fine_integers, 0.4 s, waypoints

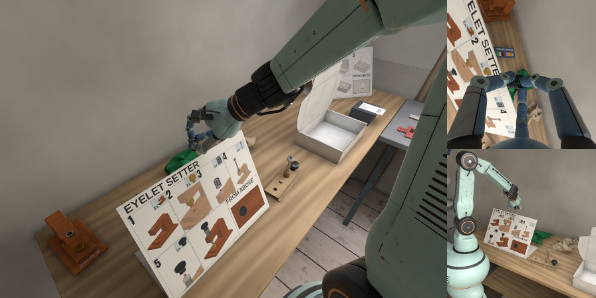R 452 -69 1154, 66 30 -69, 64 -70 31, 14, tips 0 -21 146, 6 4 140, -15 10 146. Base. Camera 78 218 1503, 53 -56 -64, -72 -69 1
45159,-6869,115376,26155,12065,12380,1436,0,-2058,14580,566,366,14045,-1502,1033,14581,0,0,0

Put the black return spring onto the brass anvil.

52191,6339,113027,24905,17057,12998,4,0,-1021,14150,539,355,14028,-800,-302,13967,1,-8,1
